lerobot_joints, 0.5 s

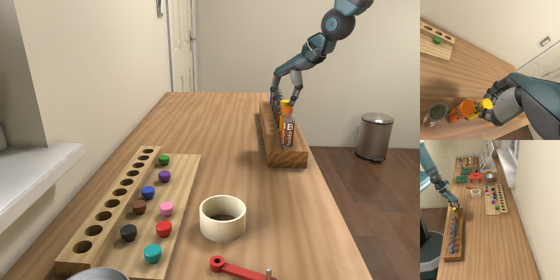R joints 15 16 134 -7 0, 501 -99 148, 0 0 -100, 97 -25 0, 20, tips 14 30 124, 24 65 125, 6 65 124. Torso joints 686. Base. Camera 257 750 394, 46 -80 -39, -87 -50 -1
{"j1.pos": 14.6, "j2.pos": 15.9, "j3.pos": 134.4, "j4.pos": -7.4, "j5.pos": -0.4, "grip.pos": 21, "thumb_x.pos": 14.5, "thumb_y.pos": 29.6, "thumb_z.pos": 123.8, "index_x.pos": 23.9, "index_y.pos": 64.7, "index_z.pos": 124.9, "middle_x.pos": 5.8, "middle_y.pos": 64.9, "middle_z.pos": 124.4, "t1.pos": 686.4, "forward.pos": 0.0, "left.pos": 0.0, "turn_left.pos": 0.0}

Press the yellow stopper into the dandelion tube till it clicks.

{"j1.pos": 14.6, "j2.pos": 17.3, "j3.pos": 134.4, "j4.pos": -8.7, "j5.pos": -0.4, "grip.pos": 7, "thumb_x.pos": 15.1, "thumb_y.pos": 32.5, "thumb_z.pos": 122.8, "index_x.pos": 23.3, "index_y.pos": 63.8, "index_z.pos": 124.4, "middle_x.pos": 6.3, "middle_y.pos": 64.2, "middle_z.pos": 124.0, "t1.pos": 686.7, "forward.pos": -0.1, "left.pos": 0.0, "turn_left.pos": 0.0}
